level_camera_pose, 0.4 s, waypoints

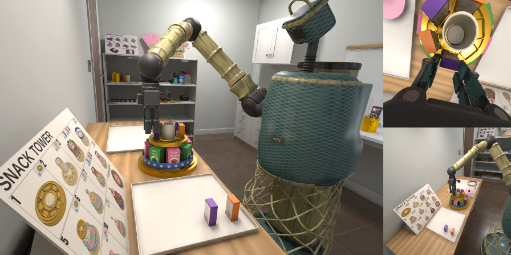R -147 237 774, 0 100 0, 32 0 -95, 41. Camera 400, 1 29 96, 100 -5 0
R463559443500600500532500405041

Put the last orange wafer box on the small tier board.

R464550442500600500537500407041
